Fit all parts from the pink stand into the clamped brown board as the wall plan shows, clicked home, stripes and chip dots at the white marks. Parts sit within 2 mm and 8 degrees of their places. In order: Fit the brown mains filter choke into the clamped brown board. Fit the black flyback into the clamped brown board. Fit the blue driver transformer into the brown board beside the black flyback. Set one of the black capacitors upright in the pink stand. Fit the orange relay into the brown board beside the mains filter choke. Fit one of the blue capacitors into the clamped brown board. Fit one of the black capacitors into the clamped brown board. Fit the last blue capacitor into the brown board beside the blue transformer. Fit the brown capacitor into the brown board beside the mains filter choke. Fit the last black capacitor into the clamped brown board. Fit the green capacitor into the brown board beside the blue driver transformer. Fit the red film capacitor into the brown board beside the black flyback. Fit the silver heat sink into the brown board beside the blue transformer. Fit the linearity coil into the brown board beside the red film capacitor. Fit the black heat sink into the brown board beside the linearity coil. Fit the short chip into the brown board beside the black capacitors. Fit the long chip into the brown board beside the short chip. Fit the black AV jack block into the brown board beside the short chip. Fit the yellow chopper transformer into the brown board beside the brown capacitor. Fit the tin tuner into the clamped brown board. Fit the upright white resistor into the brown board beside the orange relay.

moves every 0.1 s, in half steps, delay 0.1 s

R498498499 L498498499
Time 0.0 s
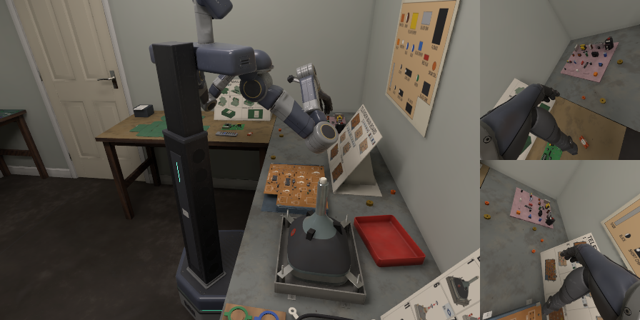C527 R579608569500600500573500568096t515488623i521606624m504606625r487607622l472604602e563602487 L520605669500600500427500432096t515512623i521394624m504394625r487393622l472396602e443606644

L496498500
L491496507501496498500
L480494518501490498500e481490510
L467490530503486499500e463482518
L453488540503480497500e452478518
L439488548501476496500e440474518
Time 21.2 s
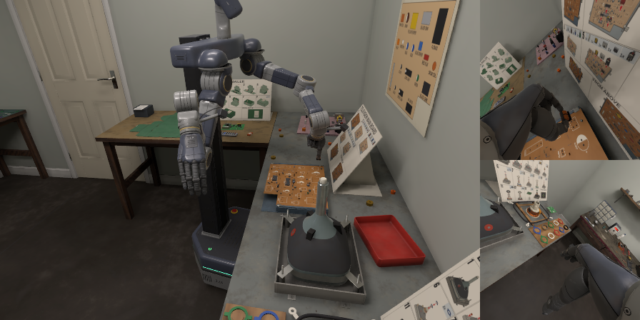C527 R462607432501600500514500401096t515488623i521606624m504606625r487607622l472604602e449620498 L579649546500600500479500402011t515472624i515436625m507455562r490458556l478459551e569581592

L498518502
L498514502
L498510502
hold
L500500504
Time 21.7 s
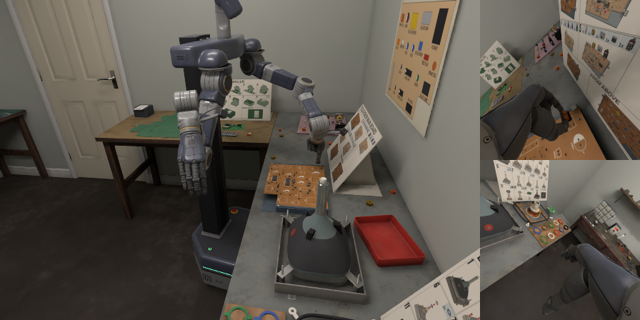C527 R462607432501600500514500401096t515488623i521606624m504606625r487607622l472604602e449620498 L579653545500600501479501402011t515472624i515436625m507455562r490458556l478459551e567583592

hold
hold
hold
L494508500500498500500
L490516500
L488518498502498500500
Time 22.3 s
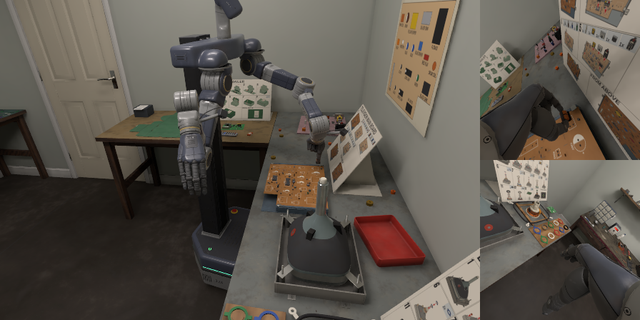C527 R462607432500600500514500401096t515488623i521606624m504606625r487607622l472604602e449620498 L579654546500600501480501402011t515472624i515436625m507455562r490458556l478459551e567584591

L490516498e488502484
L492512500e494496490
L498506502e496500496
hold
hold
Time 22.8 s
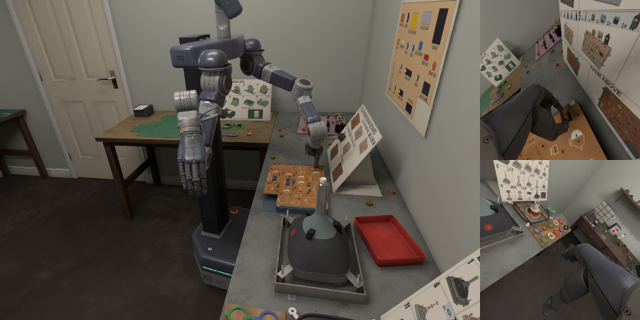C527 R462607432501600500514500401096t515488623i521606624m504606625r487607622l472604602e449620498 L577658545500600502481502402011t515472624i515436625m507455562r490458556l478459551e565585589

hold
hold
L498500502500498498500
hold
L498502504500500500500
L498502504
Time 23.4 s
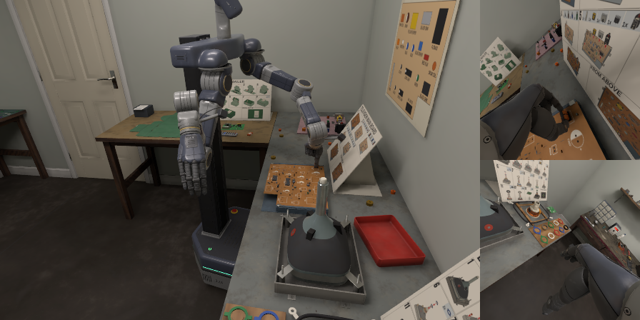C527 R462607432501600500514500401096t515488623i521606624m504606625r487607622l472604602e449620498 L577659545500600502482502402011t515472624i515436625m507455562r490458556l478459551e564585589

L498504502
L500504502
L500504502
hold
hold
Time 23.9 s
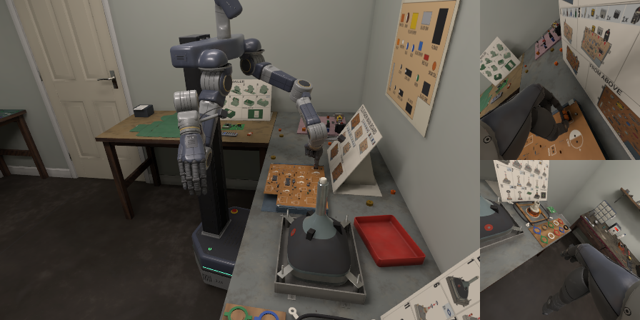C527 R462607432500600500514500401096t515488623i521606624m504606625r487607622l472604602e449620498 L577660545500600502482502402011t515472624i515436625m507455562r490458556l478459551e564585589

hold
L498502502t502477493i504524491m500500501r500500501
L498506502t504464485i507536482m500500502l500500501
L498510502t505461482i508539479m500500501r500499500
L500514502t505460481i508539478l500499500
L500516504
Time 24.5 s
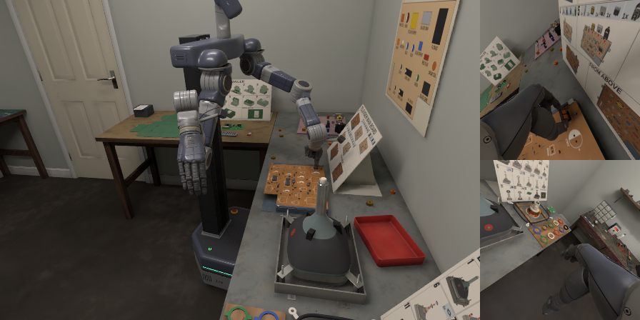C527 R462607432501600500514500401096t515488623i521606624m504606625r487607622l472604602e449620498 L577661545500600502482502402009t515470624i515437625m507455564r490457557l478459552e564586588

L498518504m500500499r500500499
hold
hold
L498508502
hold
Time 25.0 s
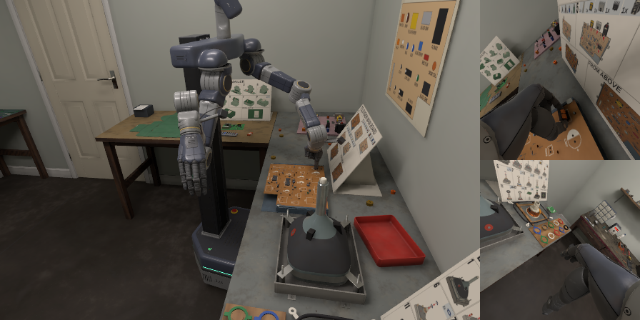C527 R462607432500600500514500401096t515488623i521606624m504606625r487607622l472604602e449620498 L577662545500600502482502402009t513470624i516437625m507455563r490457556l478458551e563587588

L498500502
L498492504t508461481
L498492502
L500494502
hold
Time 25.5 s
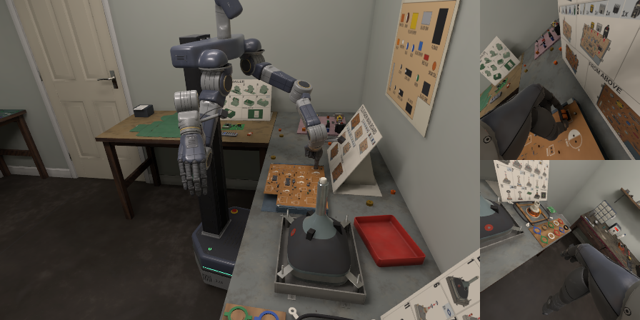C527 R462607432500600500514500401096t515488623i521606624m504606625r487607622l472604602e449620498 L577661545500600502482502402010t515471624i516437625m507455563r490457556l478458551e564586589

hold
hold
hold
hold
L498500502
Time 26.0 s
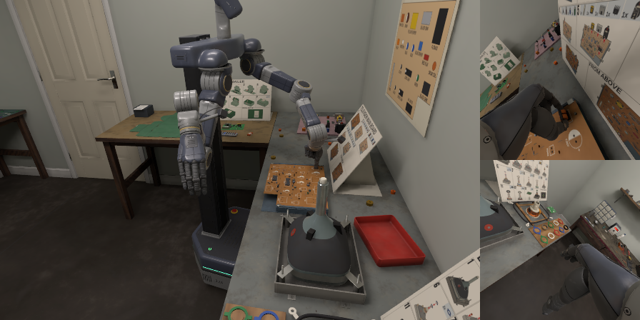C527 R462607432500600500514500401096t515488623i521606624m504606625r487607622l472604602e449620498 L577661545500600502481502402010t515471624i516437625m507455563r490457556l478458551e564586589

hold
hold
hold
Lt503478493i503521492
Lt500499500i500501500
Lt500501500i500498500
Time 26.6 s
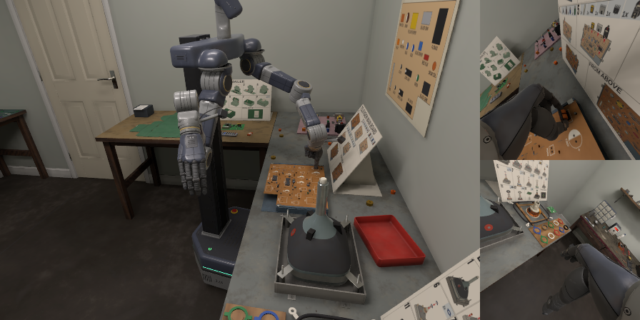C527 R462607432500600500514500401096t515488623i521606624m504606625r487607622l472604602e449620498 L577661545500600502482502402010t515471624i516437625m507455563r490457556l478458551e563586588

Lt500502500i501497500
Lt500503500i500497500
Li500498500
Lt500503500m500500501r500500501l500500501
Lm500501506r500501502l501502503
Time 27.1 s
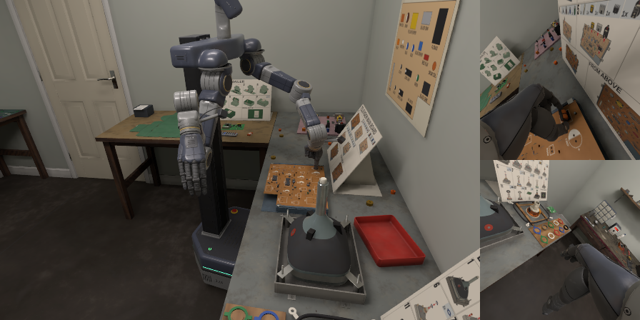C527 R462607432501600500514500401096t515488623i521606624m504606625r487607622l472604602e449620498 L577661545500600502481502402016t514475624i516432625m507455563r490457556l478458551e563586588

Lt501501500m500502507r500502506l501503505
Lt501500500i500499500m500501507r500501504l500501504
L500486504m500500506l500500502
L500464504t500499500m500499504r500502503l500500502
L500462502r500502504
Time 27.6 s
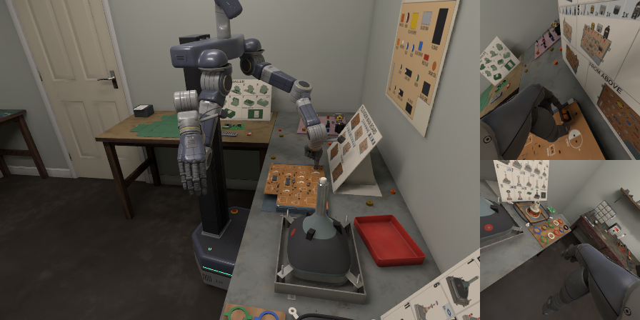C527 R462607432500600500514500401096t515488623i521606624m504606625r487607622l472604602e449620498 L577660545500600502481502402017t515476624i516431625m507457571r490459561l478460556e564586589

L500480498498504500500
Ll501500501
Lm500500501r500499501l501500501
L500498502r500499501
Ll500500501
Ll500501501
Lt500495500i500504500
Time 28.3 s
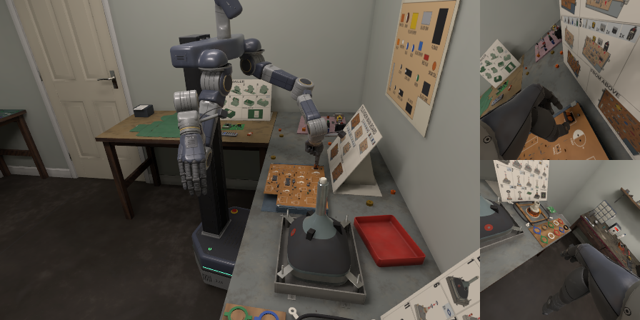C527 R462607432500600500514500401096t515488623i521606624m504606625r487607622l472604602e449620498 L577655544500600501480501402017t515476624i516431625m507457574r490460566l478460559e566584590

L500500502
Li500504500
Lt500496500i500504500
Li500504500
Lt500496500i500504500
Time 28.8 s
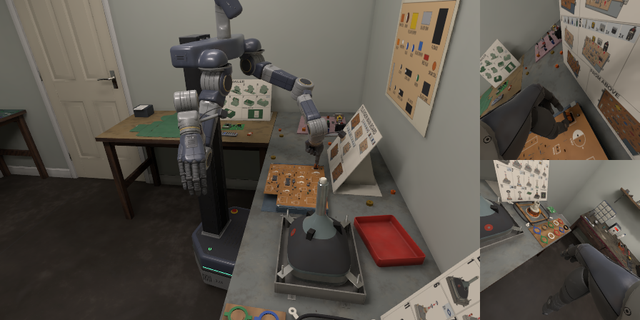C527 R462607432500600500514500401096t515488623i521606624m504606625r487607622l472604602e449620498 L577655544500600501480501402008t515470624i516436625m507456574r490460566l478461560e566584590

Lt500496500i500504500
Lt500496500i500505500
Lt499496500i500505500
Lt500496500i501505500
Lt500496500i501505500
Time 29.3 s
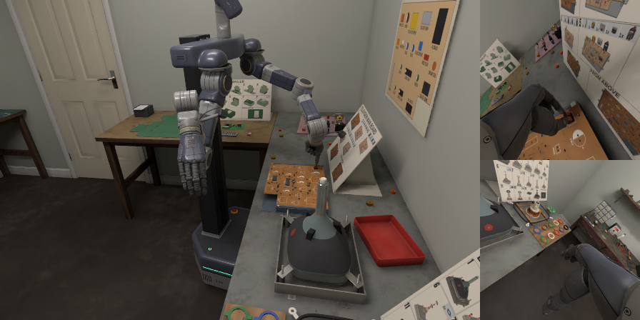C527 R462607432500600500514500401096t515488623i521606624m504606625r487607622l472604602e449620498 L577655544500600501480501402000t515464624i516443626m507456574r490460566l478461560e566584590

Lt500496500i501505500
Lt500496500i500504500
Lt500498500
Lt501490497i502511496m500500499r500500499l501500499
Lt502477490i504524489m500500497r500500497l501500497
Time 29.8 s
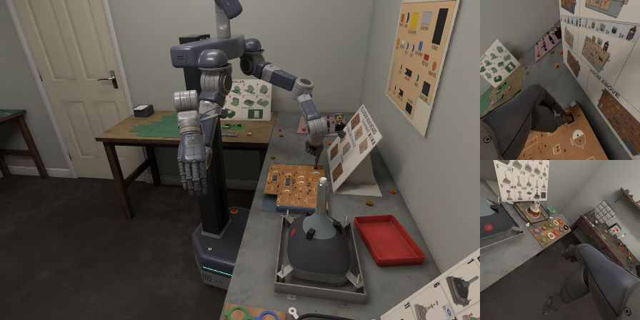C527 R462607432500600500514500401096t515488623i521606624m504606625r487607622l472604602e449620498 L577655544500600501480501402000t515460625i516448626m507456574r490460566l478461560e566584590

Lt501487496i502512496
Lt500497499i499498500m500500497r500500497l500500497
Lt501497499i500499500r500499498l500499499
Lt501498499i500498500m499500500r500499501l500500501
Lm500500502r500500502l500500502
Li500499500m500500503r500500503l500500502
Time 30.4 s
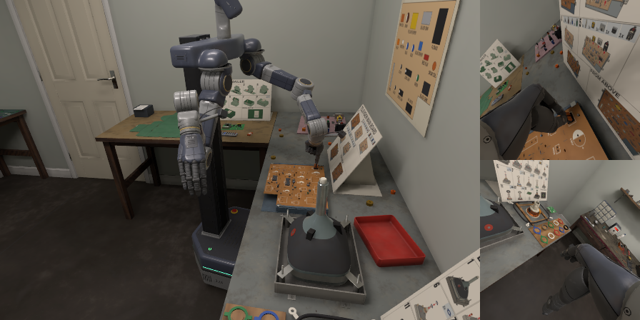C527 R462607432500600500514500401096t515488623i521606624m504606625r487607622l472604602e449620498 L577655544500600501480501402000t514461625i517450625m506456571r490459563l479461557e566584590

L498500504t500496499
L498504504
L500510502
L500512502
L498514504t501495499i500500499l501500501
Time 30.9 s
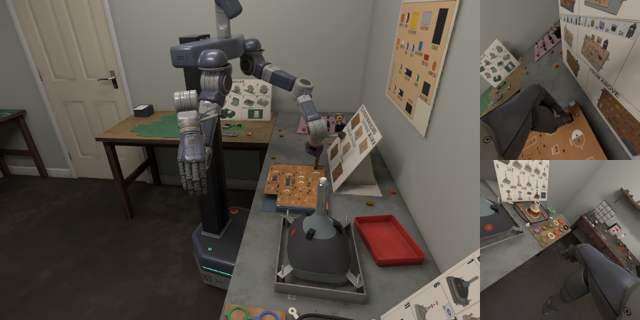C527 R462607432501600500514500401096t515488623i521606624m504606625r487607622l472604602e449620498 L577656544500600501480501402000t514461625i518450625m506456573r490459565l478461558e565584590

L498520504500500502500t501491497i500504498l501500500
L498526506t502488496i501506497m500500499r500500499
L498530506i501507497m500500498r500500498l500500498
L498534508t503483494i502512495m500500497r500500497
Lt503481494i502514494m500500497r500500497l500500498e492508494
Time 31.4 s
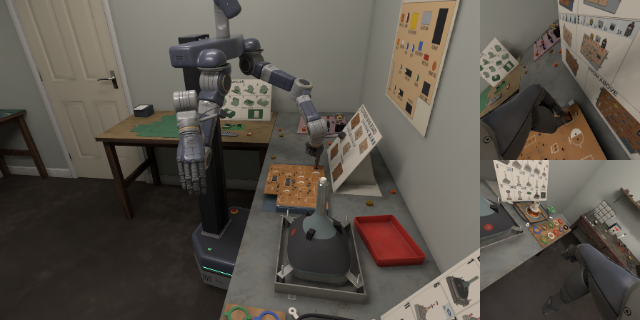C527 R461607432501600500514500401096t515488623i521606624m504606625r487607622l472604602e449620498 L577657544501600500480500402000t513460624i518451625m506456572r490459564l479461557e565585589

Li502514494m500500497l500499498
Lt504483495i501511495r500499498
L494528510t504497500i500497501m499500500r500499500l501500500
L494522510m500500503r500500502l500501502
L494514508t508464481i507531481m500500501r500500501l500500501
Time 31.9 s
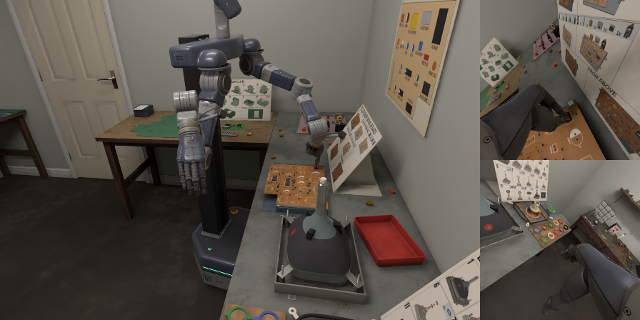C527 R461607432501600500514500401096t515488623i521606624m504606625r487607622l472604602e449620498 L578657544501600499480499402000t512459625i517451625m506456569r490459562l479460556e566584589

L496508508t508461479i507534479m500500497r500500497l500499498
L496504508t507463480m500500497r500500497
Lt508465481i506531481m500500497r500500497
Lt507507504i498488505m500500497r499499497l500499498
Li497484507m500501501r499500501l500501501
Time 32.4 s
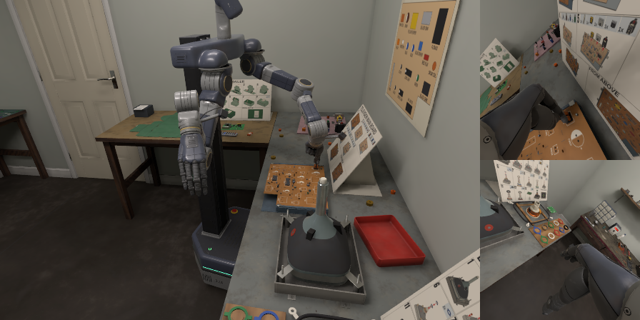C527 R462607432500600500515500401096t515488623i521606624m504606625r487607622l472604602e449620498 L577657544500600501480501402000t509446619i520465619m506455567r490459559l479459554e566584590

Lm500501504r500501504l501501503
Lm500501505r500501505l501502504
Lm500501505r500500504l500501504
Lt507505502i499492503r500500502l500500502
L498494502t507508502i499489504m500500502r500500502l500500501
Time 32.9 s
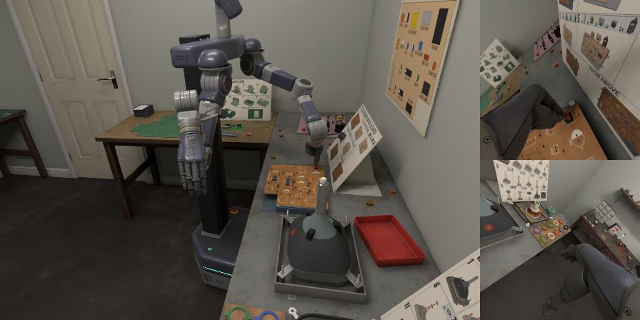C527 R462607432500600500514500401096t515488623i521606624m504606625r487607622l472604602e449620498 L577657544500600501480501402000t507451622i518457623m506457571r490460564l479461558e565584590

L498490502t507517502i499481504m500500502l500500501
L500490502t506524502i499476503m500500502
Lt505523502i498474503r500500501
Lt502513500i499485499
Li499493499l501500500
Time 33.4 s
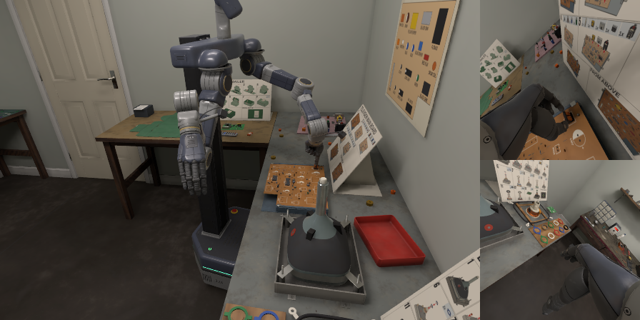C527 R462607432500600500514500401096t515488623i521606624m504606625r487607622l472604602e449620498 L577656544500600501480501402015t513474624i517432627m506457574r490460566l478461559e566584590

hold
hold
Li499500500
Lt501500501
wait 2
L498506502
L498514502
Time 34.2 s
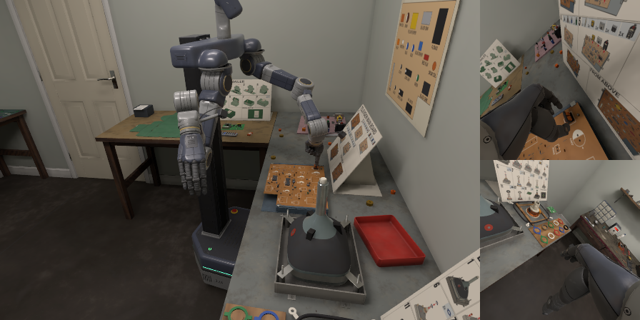C527 R462607432500600500514500401096t515488623i521606624m504606625r487607622l472604602e449620498 L577656544500600501480501402020t515478625i516429626m506457574r490460566l479461559e566584590

L498520504
L500520504
L500514502
hold
hold
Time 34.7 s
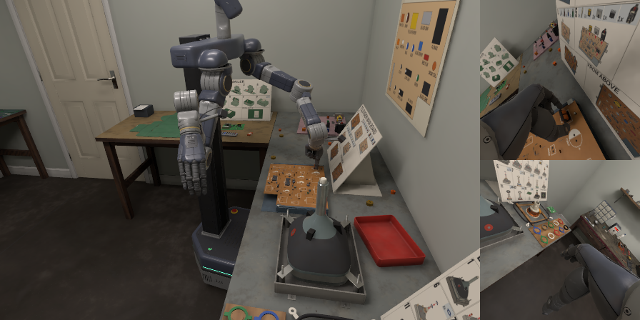C527 R462607432500600500514500401096t515488623i521606624m504606625r487607622l472604602e449620498 L577660544499600501480501402020t515477625i516429626m506457574r490460566l479461559e564586589

Lt500497500i499503500
Lt500494500i499506500
Li500507500
Lt500494500i500507500
Lt500495499i500502499
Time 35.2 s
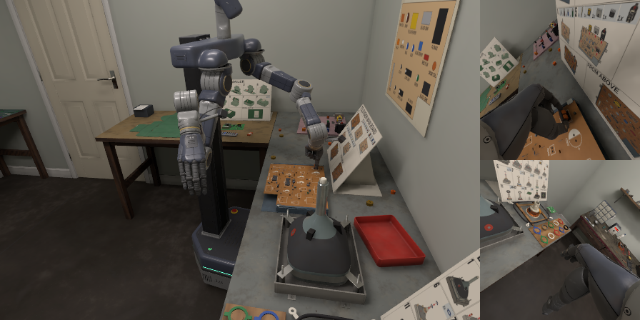C527 R462607432500600500514500401096t515488623i521606624m504606625r487607622l472604602e449620498 L577660544500600501480501402012t515472625i515433626m506457574r490460566l479461559e564586589

Lt501498499i501506498
Lt501493498i502511497m500500499r500500499l500500499
Lt501488497i502517496m500500497r500500497l500500497
L498498502t501486496i502518495
Lt501486496m500500497r500500497l501500497
Lm500500497r500500497
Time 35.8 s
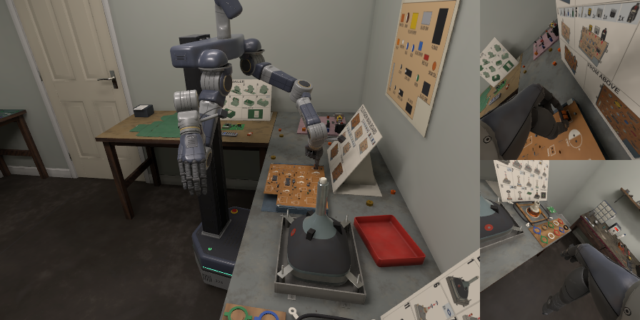C527 R462607432500600500514500401096t515488623i521606624m504606625r487607622l472604602e449620498 L577660545500600501480501402010t515471624i515435626m506456572r490460563l479461557e564586589

Lm500500497l501499498
Li503517495m500500497r500500497l500500498
hold
Lm500500497r500499497l500500498
hold
L498496502m500500497r500499498l500499498
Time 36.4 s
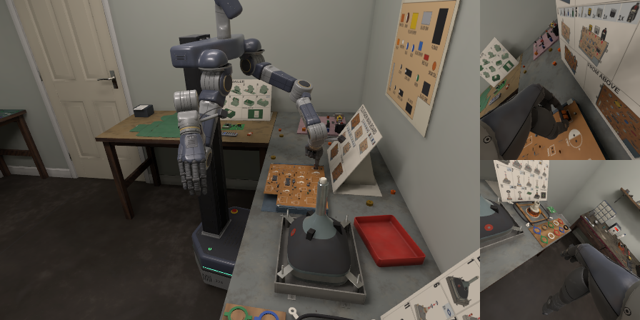C527 R462607432500600500514500401096t515488623i521606624m504606625r487607622l472604602e449620498 L577660545500600501480501402010t515471624i515435626m506456567r490460559l479460553e564586589

hold
hold
L498496500m500499498r499499499l500499499
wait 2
Lt500491498i501511497r500499500
Lt500498499i500503499m500500501r501500500
Lt500501500i500499500
Lt500503500i500498500r500501500
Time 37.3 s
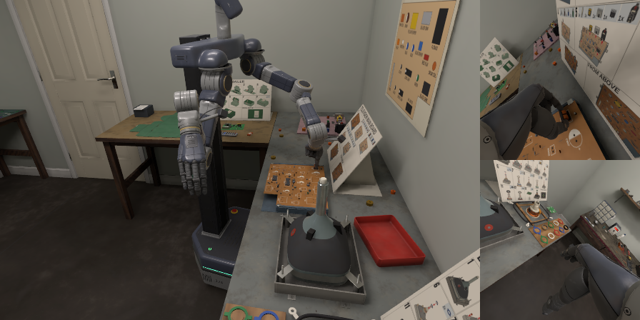C527 R462607432500600500514500401096t515488623i521606624m504606625r487607622l472604602e449620498 L577660544500600501480501402011t515471624i515434626m506455562r490458556l478459551e564586589

Lt500504500i500498500
L500498504t500506500i500495499m500501501r499500501l500501501
Lt500513500i500487499m500501505r500502503
Lt500513500i500487499m500501507r500501506l501502505
Lt500509500i500492500m500501507r500501504l501501504
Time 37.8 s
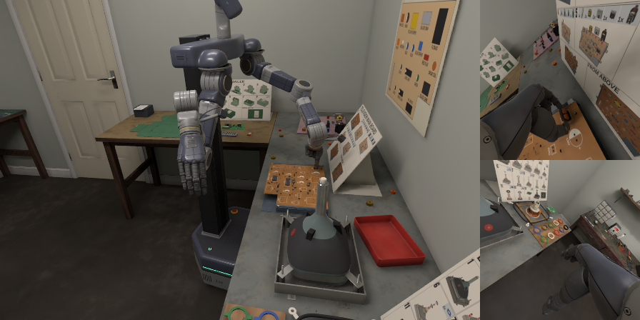C527 R462607432501600500514500401096t515488623i521606624m504606625r487607622l472604602e449620498 L577660544500600501480501402022t515479624i515426626m506456565r490459557l478459552e564586589

Li500498500m500500506r500500503
Lr500500502l500500502
Li500501500r500500502
Lr500500502l500500502
Lr500500502
L500494502r500500502l500500502
